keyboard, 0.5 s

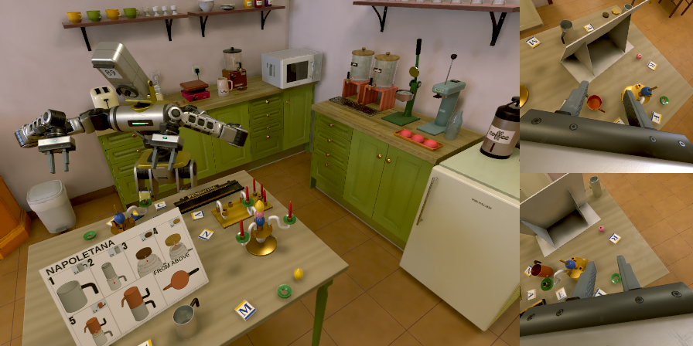R -780 572 936, 18 71 -68, -97 0 -25, 35. L -387 574 934, -18 71 -68, -97 0 25, 58. Base. Camera 914, -2 55 84, 100 3 0

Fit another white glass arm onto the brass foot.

L> d1 B -3 0 6.9
